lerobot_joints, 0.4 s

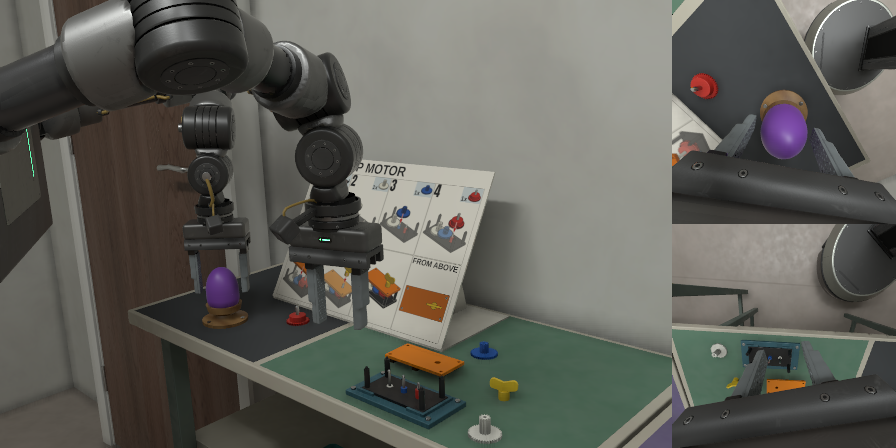R joints 111 29 -120 97 -68 16 107, 551 -251 942, 0 0 -100, -76 64 0, 49. L joints 100 23 -114 126 -68 -3 -95, 408 162 868, 0 0 -100, -97 26 0, 75. Torso joints 703. Camera 404 -1105 1271, 17 96 -23, 98 -18 -6
{"right_j1.pos": 111.5, "right_j2.pos": 28.7, "right_j3.pos": -120.5, "right_j4.pos": 97.5, "right_j5.pos": -68.1, "right_j6.pos": 15.9, "right_j7.pos": 106.9, "right_grip.pos": 44, "left_j1.pos": 100.3, "left_j2.pos": 22.6, "left_j3.pos": -113.5, "left_j4.pos": 125.8, "left_j5.pos": -68.4, "left_j6.pos": -3.4, "left_j7.pos": -94.6, "left_grip.pos": 69, "t1.pos": 702.9}

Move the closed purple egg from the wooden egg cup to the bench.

{"right_j1.pos": 111.5, "right_j2.pos": 28.8, "right_j3.pos": -120.5, "right_j4.pos": 97.6, "right_j5.pos": -68.1, "right_j6.pos": 15.9, "right_j7.pos": 106.9, "right_grip.pos": 44, "left_j1.pos": 102.8, "left_j2.pos": 23.0, "left_j3.pos": -112.1, "left_j4.pos": 127.1, "left_j5.pos": -69.2, "left_j6.pos": -0.7, "left_j7.pos": -93.4, "left_grip.pos": 69, "t1.pos": 703.0}
